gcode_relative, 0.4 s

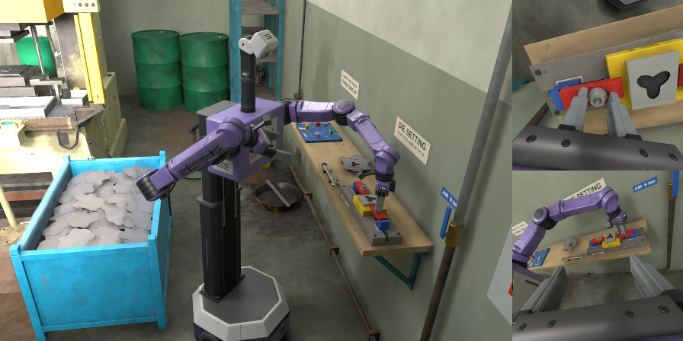R 357 -241 415, 36 82 -44, 80 -51 -31, 94. L 620 89 106, 1 0 -100, -33 94 -1, 31. Base. Camera 1030 -1367 1018, -50 73 -47, 82 57 1

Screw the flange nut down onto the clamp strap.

T2 G91 G1 X-0.7 Y0.3 Z-0.1 A0.0 B0.0 C49.2 S31.4
